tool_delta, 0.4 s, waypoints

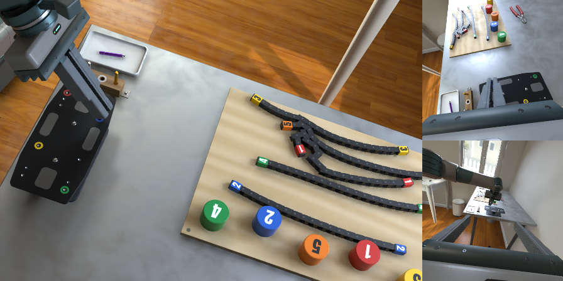R -464 597 703, 87 30 -40, -38 -12 -92, 128. L -25 759 527, 54 81 -20, -34 0 -94, 5. Camera 839, 16 83 53, 98 -19 0

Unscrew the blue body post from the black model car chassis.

R500500499500500500500 L501501497495499508510
